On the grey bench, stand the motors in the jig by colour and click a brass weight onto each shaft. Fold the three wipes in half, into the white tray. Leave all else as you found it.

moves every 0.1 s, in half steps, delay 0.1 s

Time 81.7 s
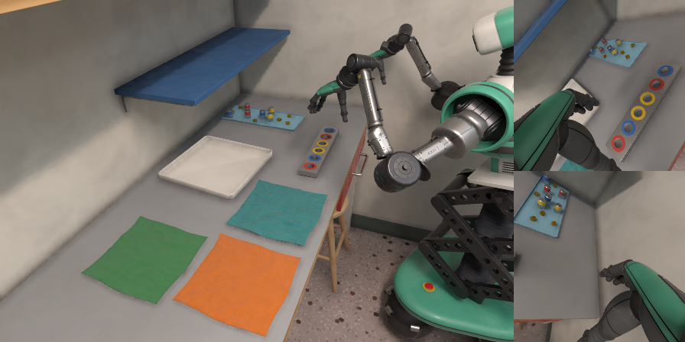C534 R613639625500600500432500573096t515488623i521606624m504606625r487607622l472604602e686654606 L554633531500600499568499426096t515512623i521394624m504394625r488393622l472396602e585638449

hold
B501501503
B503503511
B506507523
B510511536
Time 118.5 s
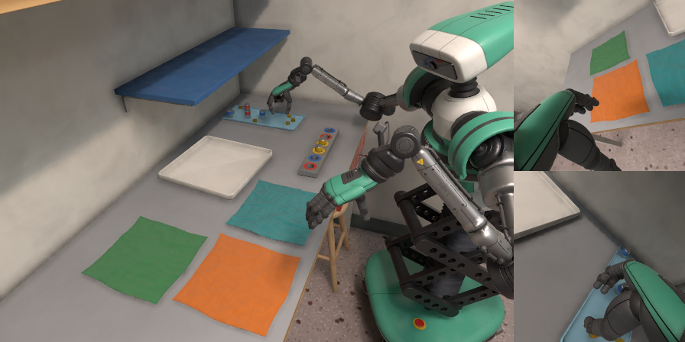C534 R513666615501600499404501529045t515516624i524576625m506576626r490540566l478539560e608657599 L539633402501600500600499497096t515512623i521394624m504394625r488393622l472396602e619638367

R451508581502524502500
R453510577502522502500
R455512571502520502500
R460514561502518502500
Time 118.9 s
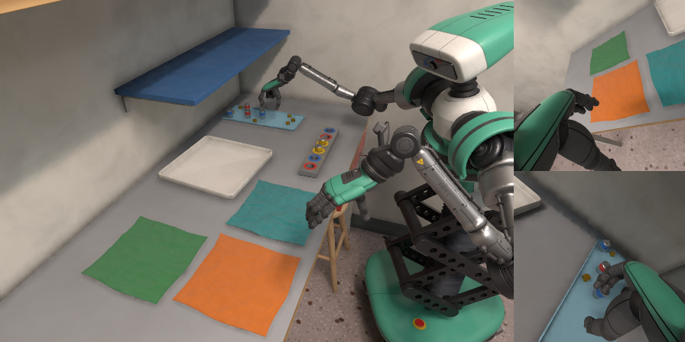C534 R503668630501600499410501544045t515516624i524576625m506576626r490540566l478539560e598650597 L539633402501600500600499497096t515512623i521394624m504394625r488393622l472396602e619638367

R467514544502512502500
R476514528502508502500
R485510515
R491506509
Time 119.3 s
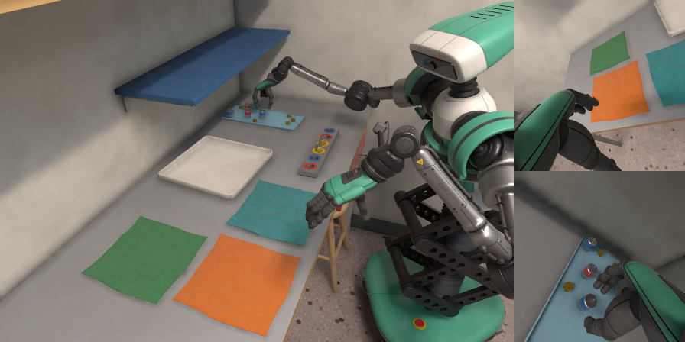C534 R496671638500600500414501550045t515517624i524576625m506576626r490540566l478539560e593644595 L539633402501600500600499497096t515512623i521394624m504394625r488393622l472396602e619638367

R496502502500500500500
R498502500
hold
hold
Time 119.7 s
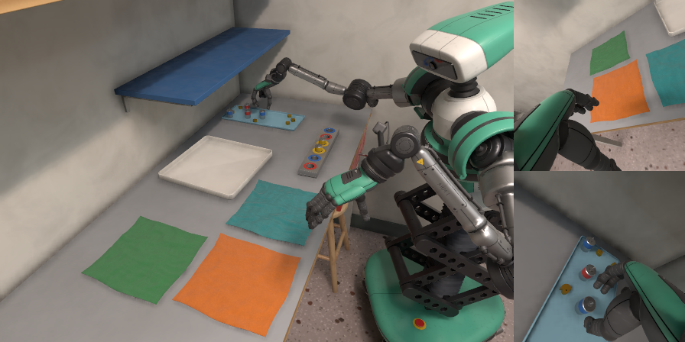C534 R496672639500600500414501550045t515516624i524576625m506576626r490540566l478539560e592644595 L539633402501600500600499497096t515512623i521394624m504394625r488393622l472396602e619638367

hold
R500502500
R500508502
R500518502
R500524502
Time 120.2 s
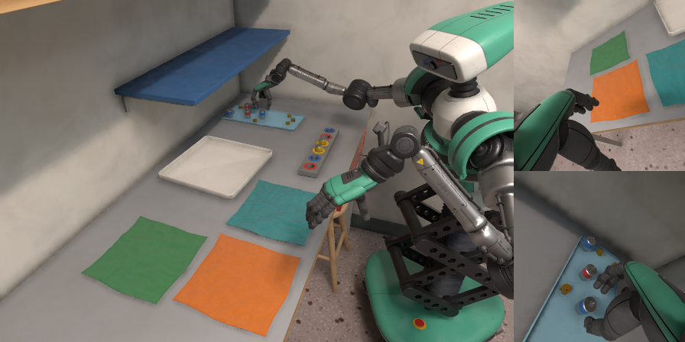C534 R495674639500600500414500550045t515517624i524576625m506576626r490540566l478539560e592644595 L539633402501600500600499497096t515512623i521394624m504394625r488393622l472396602e619638367

R500528500
R500526500
R500520500
R500510502
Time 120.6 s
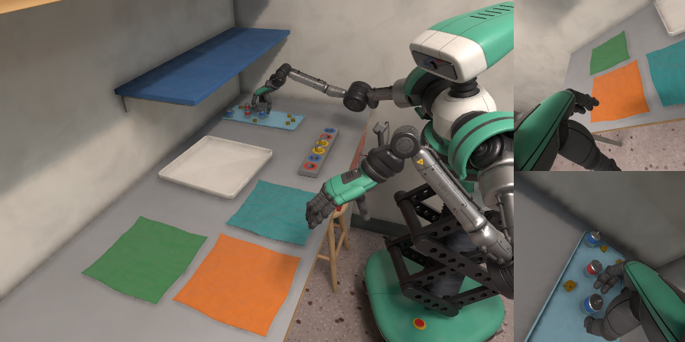C534 R495679639500600500414501550045t515516624i524576625m506576626r490540566l478539560e592646594 L539633402501600500600499497096t515512623i521394624m504394625r488393622l472396602e619638367

hold
R500500500
Rt500503500i500497500m500496500
Rt500505500i500495500m500494500
Rt500505500i500495500
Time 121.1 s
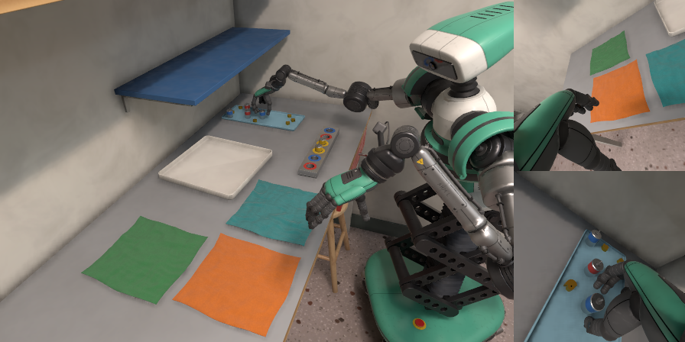C534 R495680639500600500414501550042t515518624i524575625m506574626r490540566l478539560e592646594 L539633402501600500600499497096t515512623i521394624m504394625r488393622l472396602e619638367

Rt500505500i500495500m500494500
Rt500504500i500495500m500494500
Rt500504500i500495500m500494500
Rt500505500i500495500m500494500
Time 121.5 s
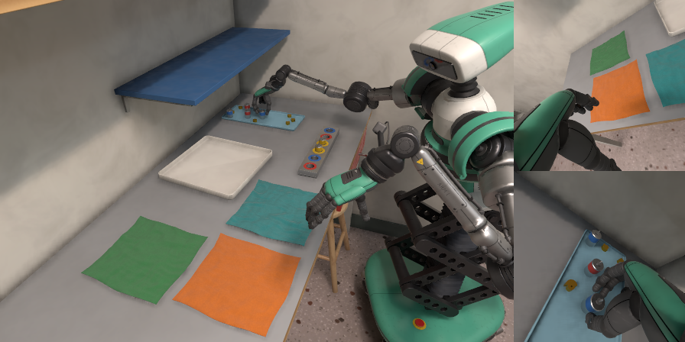C534 R495680639500600500414501550029t515523625i524568625m506567626r490540566l478539560e592646594 L539633402501600500600499497096t515512623i521394624m504394625r488393622l472396602e619638367

Rt500505500i500495500m500494500
Rt500505500i500495500m500494499
Rt500500499i500495500m500499499
Rt500506498i500498499m500496498
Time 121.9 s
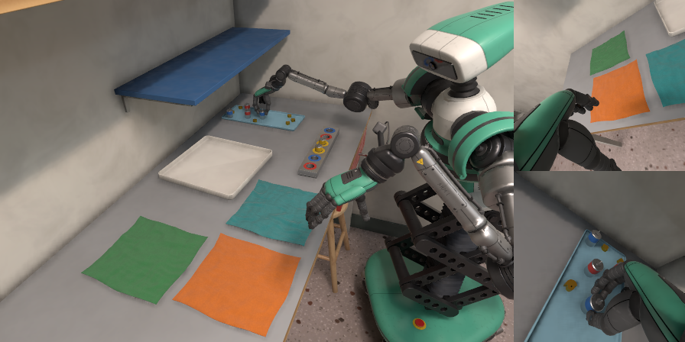C534 R495680639500600500414500550022t515526625i524563626m506563626r490540566l478539560e592646594 L539633402501600500600499497096t515512623i521394624m504394625r488393622l472396602e619638367

Rt501514496i499496498m500493497r500500498l501501498
Rt501518496i499495498m500492497r500500497
Rt501516496l501501497
Ri499494498r500500497
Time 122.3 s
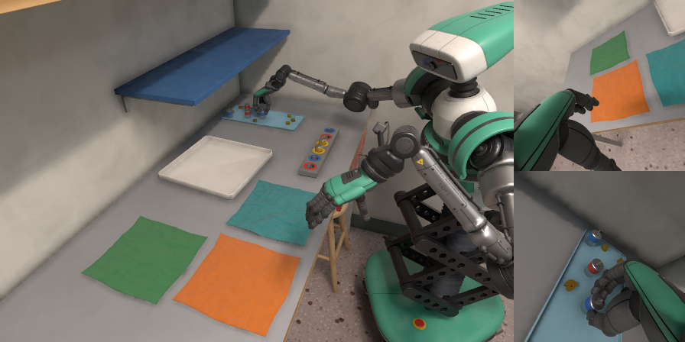C534 R495680639500600500414501550020t516527624i524563625m506562626r490540564l479540558e592646594 L539633402501600500600499497096t515512623i521394624m504394625r488393622l472396602e619638367

Rr500500497l500500498
Rl500500498
Rr500500497l500500498
hold
Rr500501497l500501498
R502494500
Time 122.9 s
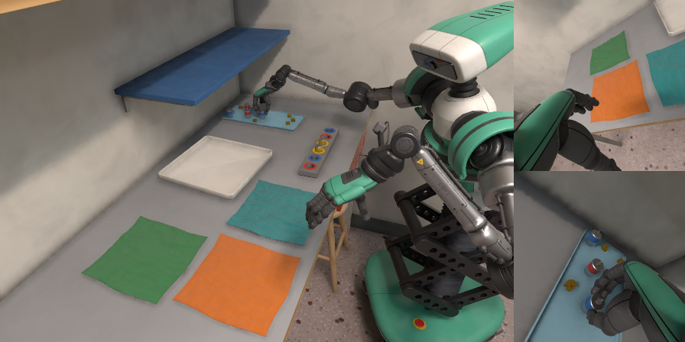C534 R495680639500600500414501550020t516528624i524563625m506562626r490540559l479540554e592646594 L539633402501600500600499497096t515512623i521394624m504394625r488393622l472396602e619638367

R502488500
R504476498r500501498l500501498
R506466496500498500500
R515460489500494500500
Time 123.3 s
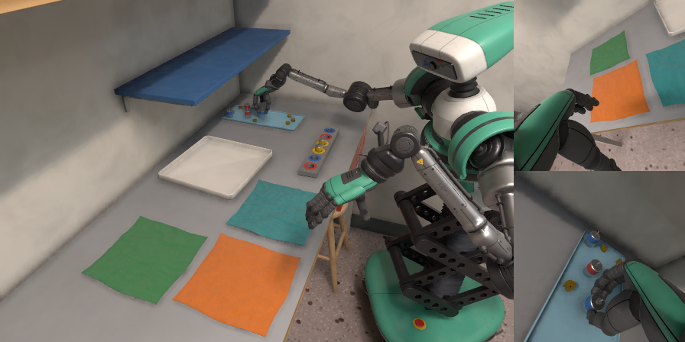C534 R496677639500600500414500550020t516528624i524563625m506562626r490541557l478541552e593645595 L539633402501600500600499497096t515512623i521394624m504394625r488393622l472396602e619638367

R527458480500488500500t501516496i498492498m500491497r499502499
R540466471500484500500t501518495m500490496
R554474462500478500500t501520494i498490497m499489495
R563482456500474498500
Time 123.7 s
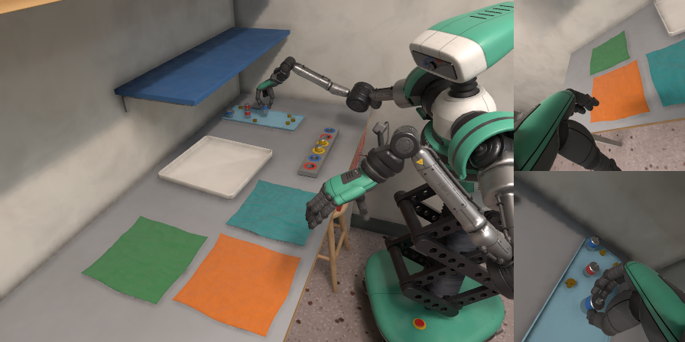C534 R502669635500600500410500543020t516528624i524563625m506562626r490543556l478542551e600650598 L539633402501600500600499497096t515512623i521394624m504394625r488393622l472396602e619638367

R569484451500472498500
R571486449500470500500m500490496
R573490449498470500500
R573490451498470498500
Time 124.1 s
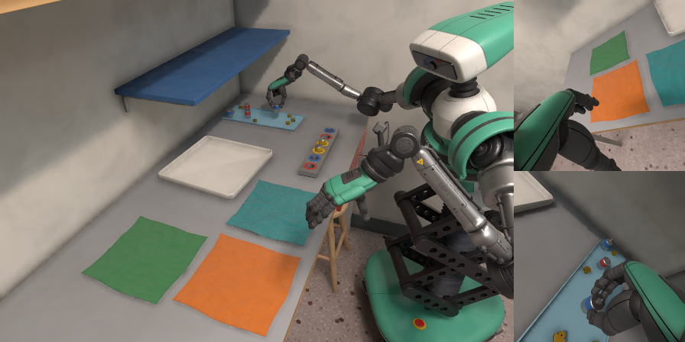C534 R516666626499600501403499525019t515528624i524563625m505562625r490543556l478542551e614657603 L539633402501600500600499497096t515512623i521394624m504394625r488393622l472396602e619638367

R573490451498472498500
R573492449500472498500
R573496449500472498500
R573498451498474500500
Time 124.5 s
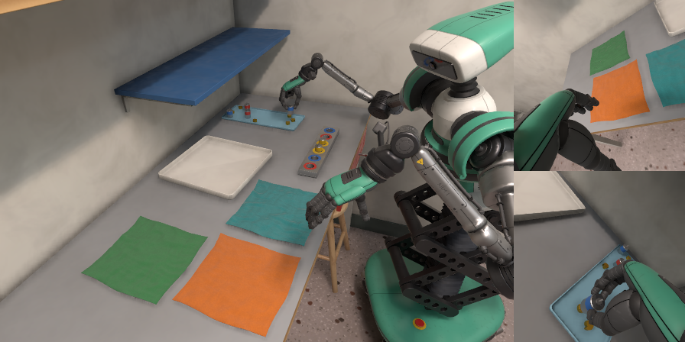C534 R531665617499600501400499507019t515528624i524563625m506562626r490543556l478542551e626662604 L539633402501600500600499497096t515512623i521394624m504394625r488393622l472396602e619638367

R573498453498476500500
R575500453498478500500
R575502453500478498500
R575504453500478500500
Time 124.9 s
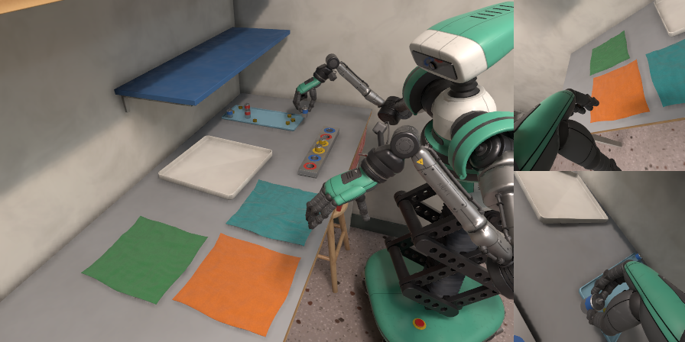C534 R546665608498600501400498491019t515528624i524563625m506562626r490543556l478542551e636668600 L539633402501600500600499497096t515512623i521394624m504394625r488393622l472396602e619638367

R573504455500478500500
R568506460498480500500e547522477
R560510464498482498500e553510487
R546516471498484498500e547508485
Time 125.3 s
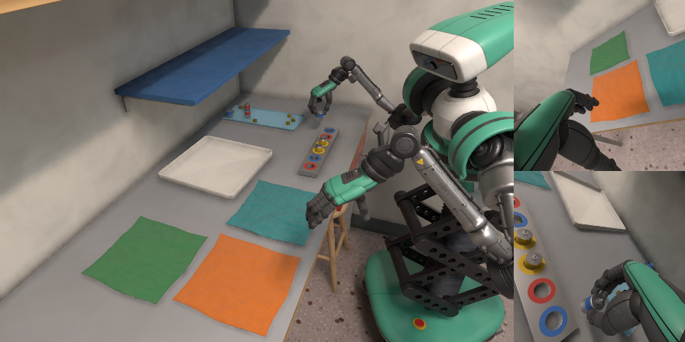C534 R560666600497600501403497477019t515528624i524563625m506562626r490543556l478542551e646673596 L539633402501600500600499497096t515512623i521394624m504394625r488393622l472396602e619638367

R533522480e537512480
R519526487500494500500
R510528493
R504520498
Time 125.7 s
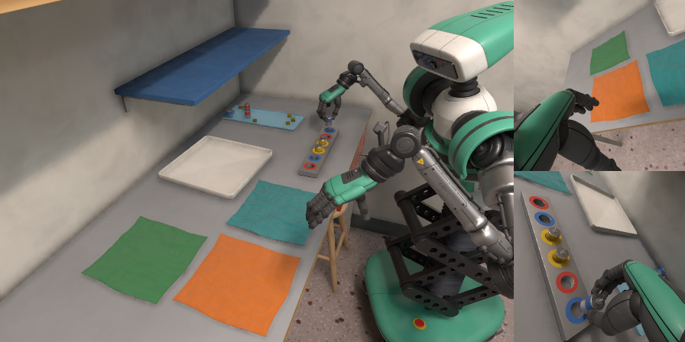C534 R566670596497600501404498471019t515528624i524563625m506562626r490543556l478542551e652675592 L539633402501600500600499497096t515512623i521394624m504394625r488393622l472396602e619638367

R502514500
R500508500
hold
hold
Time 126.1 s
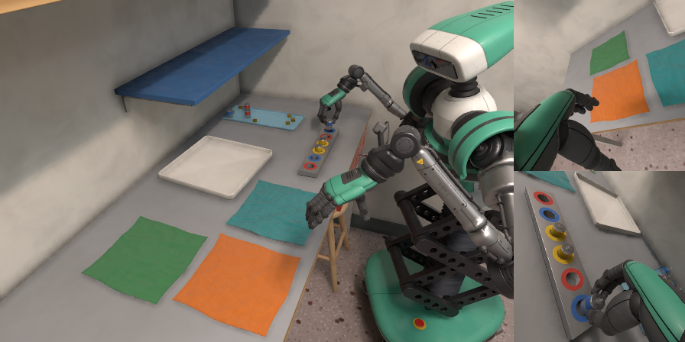C534 R567673596497600501405498470019t515528624i524563625m506562626r490543556l478542551e653676591 L539633402501600500600499497096t515512623i521394624m504394625r488393622l472396602e619638367

hold
R502500500498500500500
hold
R502504500498500498500
R502504500
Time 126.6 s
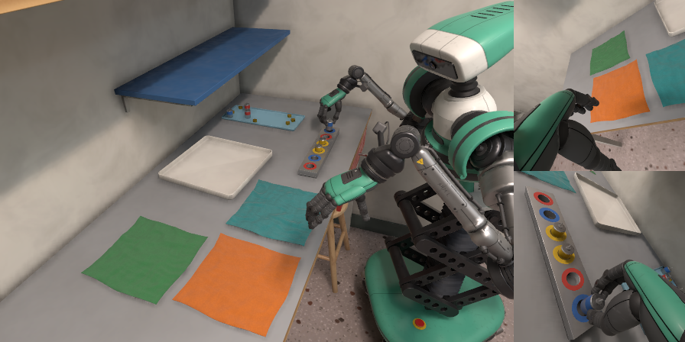C534 R567673596498600500404498470019t515528624i524563625m506562626r490543556l478542551e653676590 L539633402501600500600499497096t515512623i521394624m504394625r488393622l472396602e619638367

R502504498500500498500
R502502498500500498500
hold
hold
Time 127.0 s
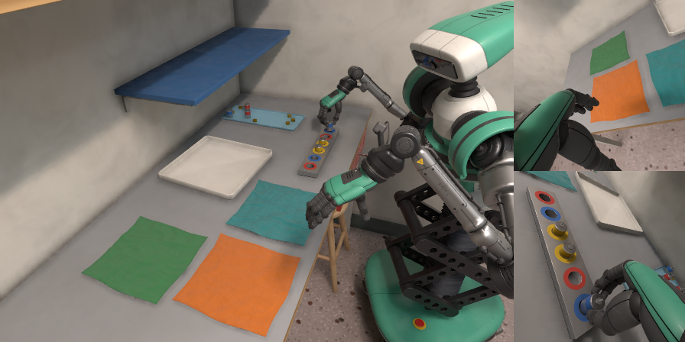C534 R567674596499600499404499470019t515528624i524563625m506562626r490543556l478542551e653676590 L539633402501600500600499497096t515512623i521394624m504394625r488393622l472396602e619638367

hold
hold
R502500502500500502500
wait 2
R500502500
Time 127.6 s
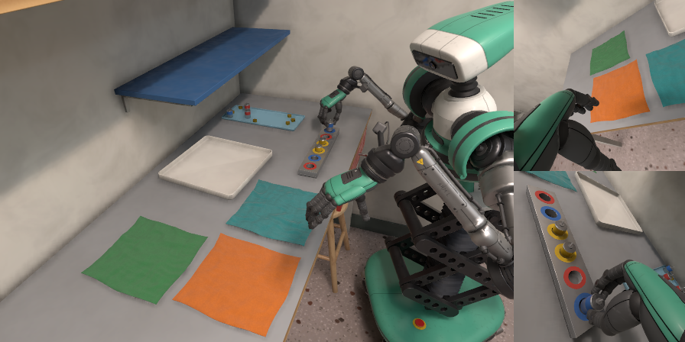C534 R567674596498600499404498470019t515528624i524563625m506562626r490543556l478542551e654676590 L539633402501600500600499497096t515512623i521394624m504394625r488393622l472396602e619638367

R500506500
R500508500
R500506500t500520494
R500506500
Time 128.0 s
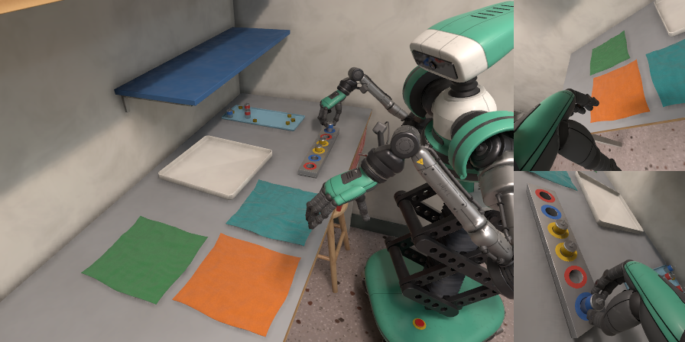C534 R567676596499600499404498470019t515528624i524563625m506562626r490543556l478542551e654677589 L539633402501600500600499497096t515512623i521394624m504394625r488393622l472396602e619638367

R500508500
R500510500
R500508500
R500506500
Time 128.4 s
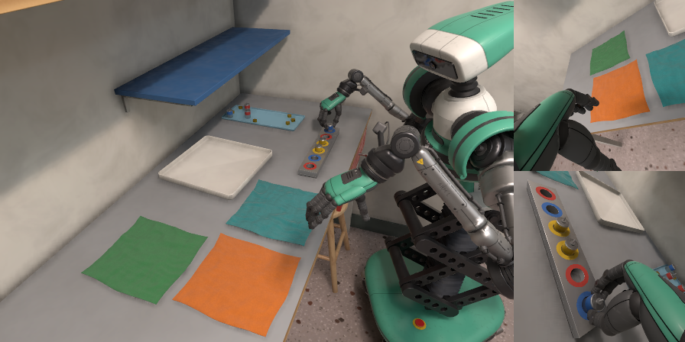C534 R567678596498600499404498470019t515528624i524563625m506562626r490543556l478542551e655677588 L539633402501600500600499497096t515512623i521394624m504394625r488393622l472396602e619638367

R500504500
hold
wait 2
R500500500t500510497i499495498m500495498
Rt501500500i500499500m500499500
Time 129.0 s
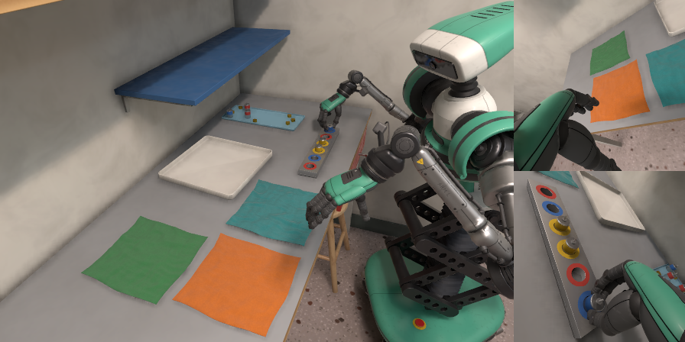C534 R567678596499600499404498470020t515528624i524563625m506562626r490543556l478542551e655677588 L539633402501600500600499497096t515512623i521394624m504394625r488393622l472396602e619638367

Rt500499500i500501500m500501500
Rt500499500i500502500m500502500
Rt500499500i500503500m500503500
Rt500498500i500503500m500503500
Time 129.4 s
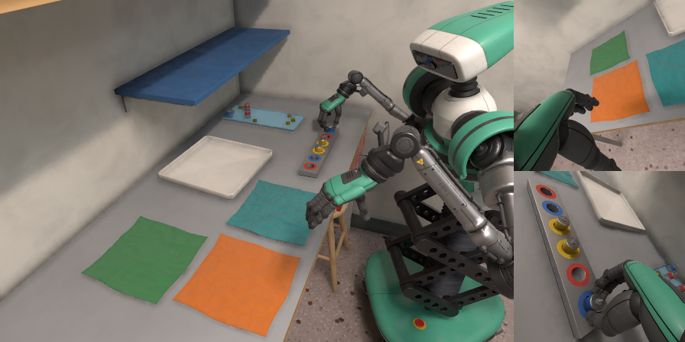C534 R567679596498600499404498470024t515525624i524565625m506564626r490543556l478542551e655677588 L539633402501600500600499497096t515512623i521394624m504394625r488393622l472396602e619638367

Rt500492500i500508500m500510500r500498504l500499503
Rt500491500i500510500m500512499
Rt500494500r500498507l501498506
Rl500500503
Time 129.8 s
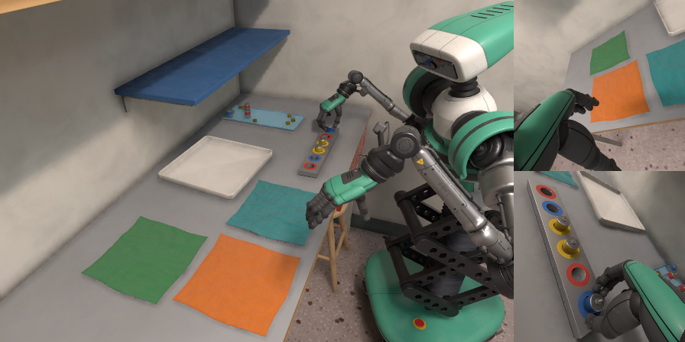C534 R567678596498600499404498470041t515518624i524574625m506574625r490541559l478541554e655677588 L539633402501600500600499497096t515512623i521394624m504394625r488393622l472396602e619638367

Ri500502500l500500503
Rm501500500r500500502l500500502
Rr500500502
Rr500500502
Rr500500502l501500501
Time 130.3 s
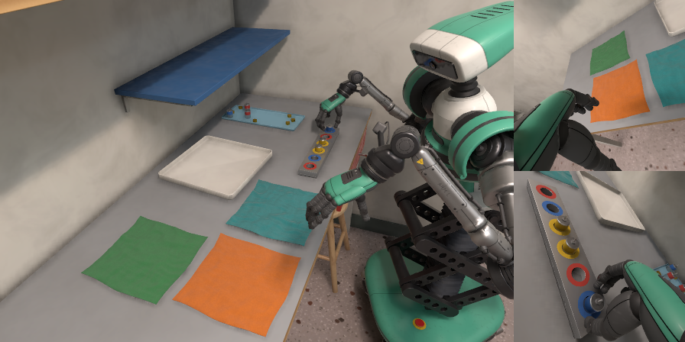C534 R567678596498600499404498470045t515517624i524577625m507577625r490541566l479540559e655677588 L539633402501600500600499497096t515512623i521394624m504394625r488393622l472396602e619638367

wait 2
R500490500l500499501
R500480500
R496468502
R490462505500504500500
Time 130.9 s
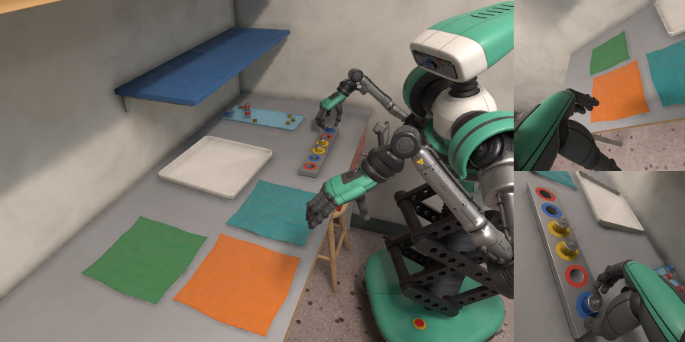C534 R567675596498600499404498470045t515517624i524577625m507577625r490540566l478539560e654676590 L539633402501600500600499497096t515512623i521394624m504394625r488393622l472396602e619638367

R477460512500508500500
R463464518500512498500
R444472528500520498500
R428482537500526500500
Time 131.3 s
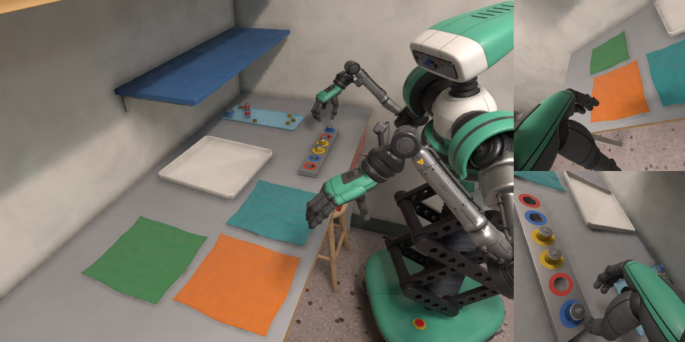C534 R560668600499600499402499479045t515517624i524577625m507577625r490540566l478539560e646672597 L539633402501600500600499497096t515512623i521394624m504394625r488393622l472396602e619638367

R417492541500528500500
R411496544500530500500
R407498546500532500500
R407498548502532500500
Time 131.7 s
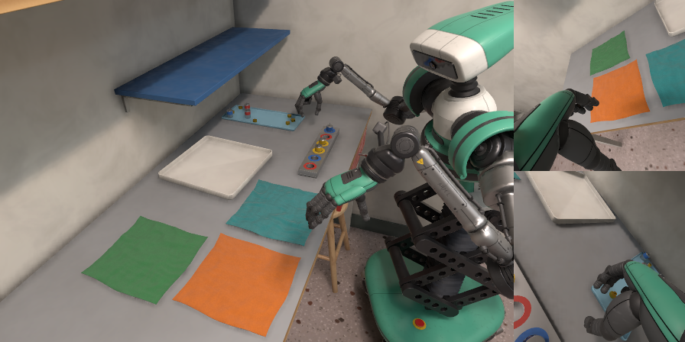C534 R542667608500600499400500499045t515517624i524577625m507577625r490540566l478539560e635664604 L539633402501600500600499497096t515512623i521394624m504394625r488393622l472396602e619638367

R407498548502532502500e433468514
R409500546502532502500e428472505
R407504546500530502500
R407504546500530502500
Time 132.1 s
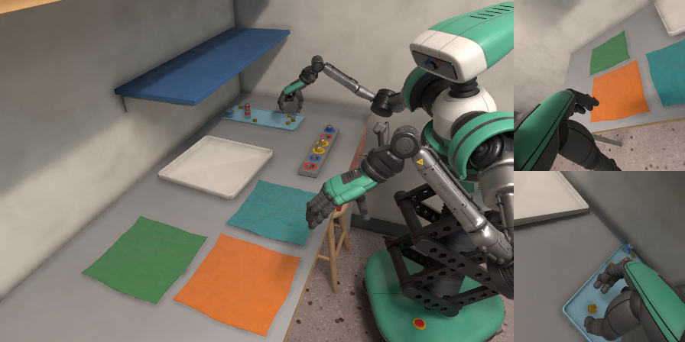C534 R523667616501600499402501520045t515517624i524577625m507577625r490540566l478539560e620657605 L539633402501600500600499497096t515512623i521394624m504394625r488393622l472396602e619638367

R407506544500528502500
R407506544502528502500
R409506542502526502500
R412506540502526504500
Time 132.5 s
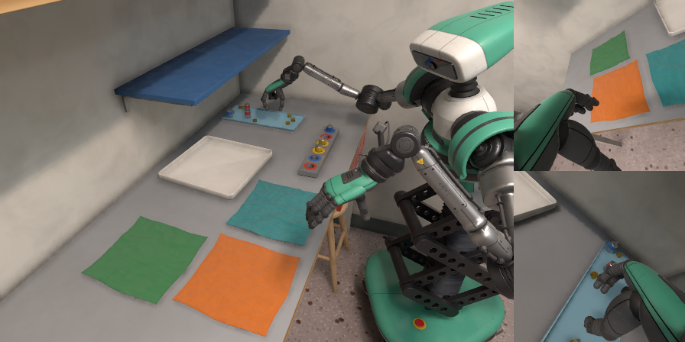C534 R504668625501600499407502538045t515517624i524577625m507577625r490540566l478539560e603651600 L539633402501600500600499497096t515512623i521394624m504394625r488393622l472396602e619638367

R422506533502522504500
R436506528502518502500
R455504519502512502500
R473502510502508502500
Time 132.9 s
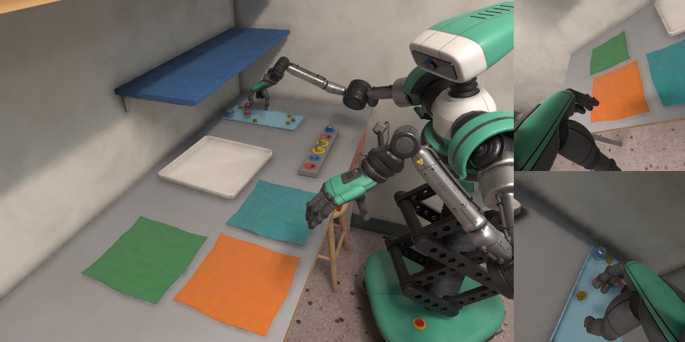C534 R491669630501600499413501549045t515517624i524577625m507577625r490540566l478539560e590642593 L539633402501600500600499497096t515512623i521394624m504394625r488393622l472396602e619638367

R486502503
hold
hold
hold
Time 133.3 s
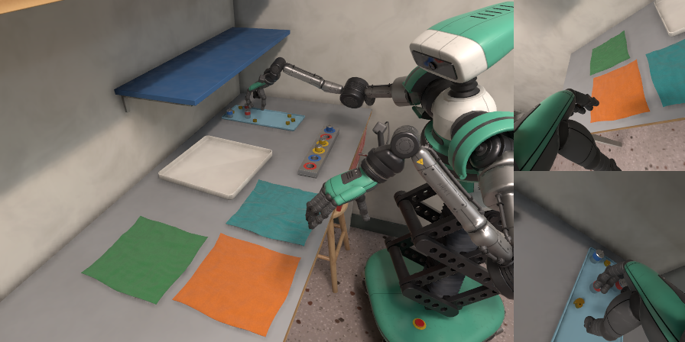C534 R489669630500600500414500550045t515517624i524577625m507577625r490540566l478539560e588641592 L539633402501600500600499497096t515512623i521394624m504394625r488393622l472396602e619638367

hold
B502498500
B509491500
R500500502 B518483500
B525476501
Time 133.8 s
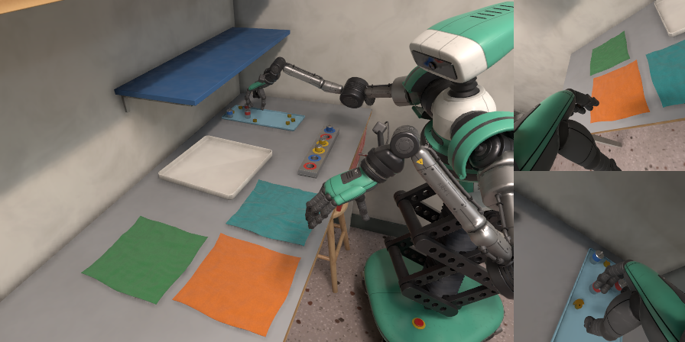C534 R488668632500600500414499550045t515517624i524577625m507577625r490540566l478539560e585641595 L538633403500600500600500497096t515512623i521394624m504394625r488393622l472396602e616638370

B526476500
B521480500
B512489500
hold
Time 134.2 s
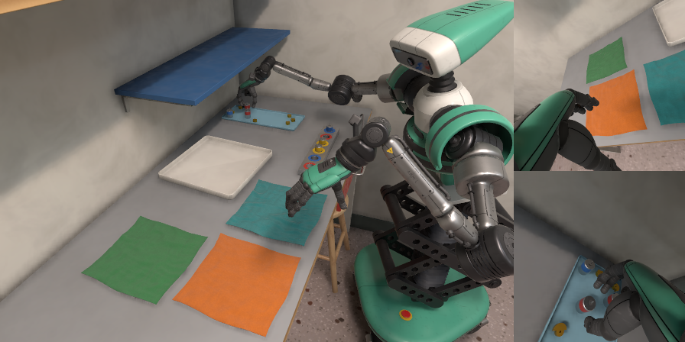C534 R477670643501600499414501550045t515517624i524577625m507577625r490541566l478539560e577641604 L527633414501600499600499497096t515512623i521394624m504394625r488393622l472396602e607638378

hold
hold
hold
hold
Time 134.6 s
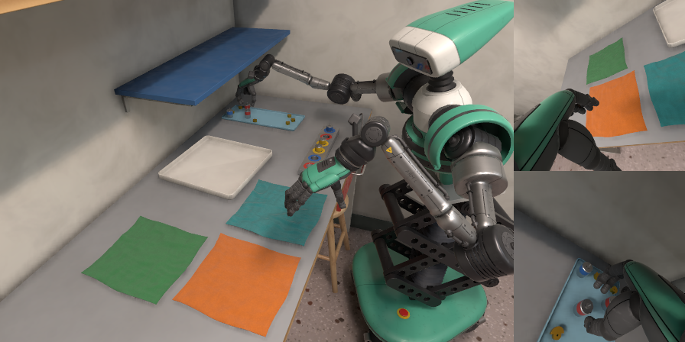C534 R478668641500600500414500550045t515517624i524577625m507577625r490540566l478539560e577641603 L528633412501600500600499497096t515512623i521394624m504394625r488393622l472396602e608638378

hold
hold
hold
hold
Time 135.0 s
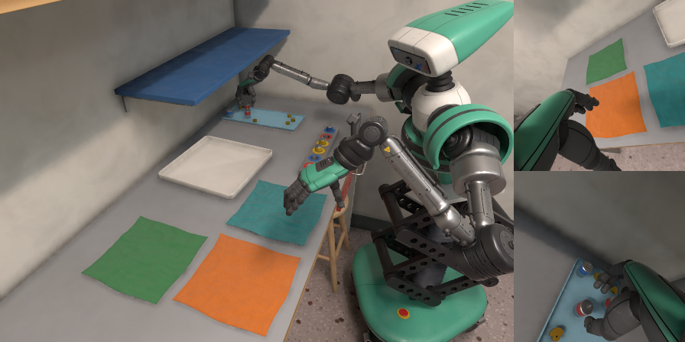C534 R478669642500600500414500550045t515517624i524577625m507577625r490540566l478539560e577641603 L528633413501600500600499497096t515512623i521394624m504394625r488393622l472396602e608638378

hold
R500504502
R502508502
R502518502
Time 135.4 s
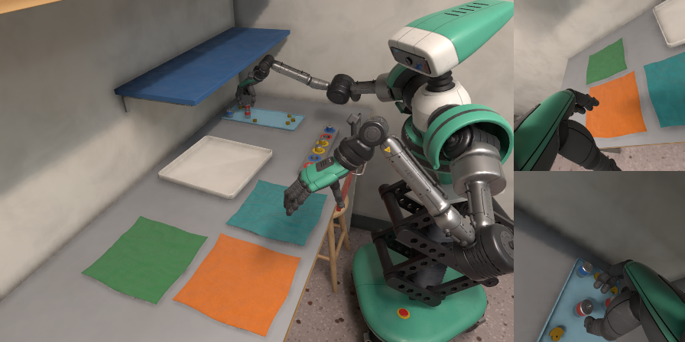C534 R478670642500600500414500550045t515517624i524577625m507577625r490540566l478539560e577641603 L528633413501600500600499497096t515512623i521394624m504394625r488393622l472396602e608638378

R502524502
R502528502
R500530502
R500530500
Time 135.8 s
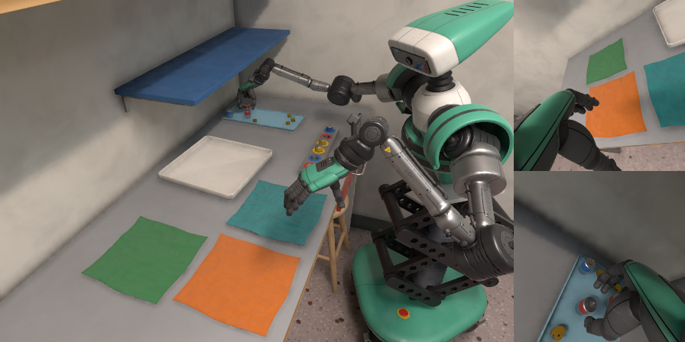C534 R478675642500600500414500550045t515517624i524577625m507577625r490540566l478539560e578643603 L528633413501600500600499497096t515512623i521394624m504394625r488393622l472396602e608638378

R500526500
R502518500
R502512500
hold
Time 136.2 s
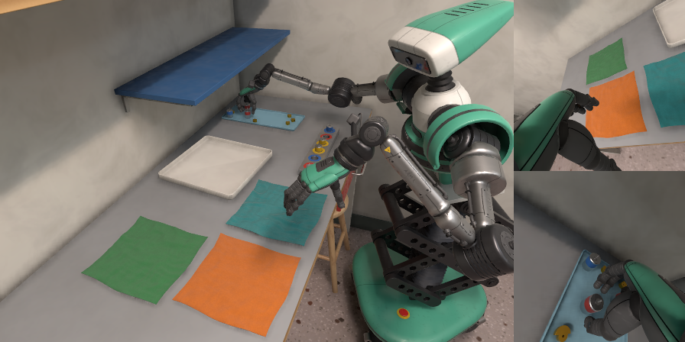C534 R478680642500600500414500550045t515517624i524577625m507577625r490540566l478539560e578645603 L528633413501600500600499497096t515512623i521394624m504394625r488393622l472396602e608638378

hold
Rt500503500i500497500m500498500
Rt500505500i500495500m500495500
Rt500505500
Rt500505500i500495500m500496500
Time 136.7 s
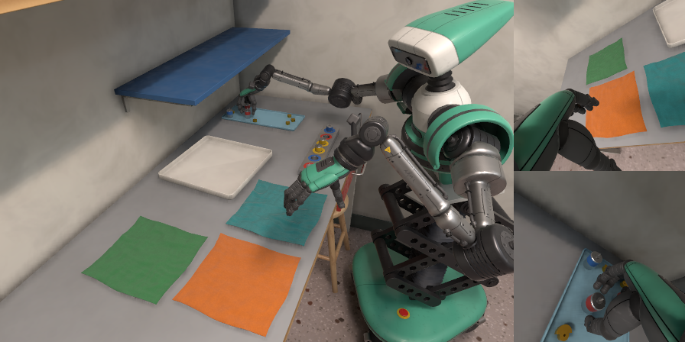C534 R478680642500600500414500550038t515520625i524573625m507574625r490540566l478539560e578645603 L528633413501600500600499497096t515512623i521394624m504394625r488393622l472396602e608638378

Rt500504500i500495500m500496500
Rt500504500i500495500m500496500
Rt500504500i500495500m500496500
Rt500505500i500495500m500496500
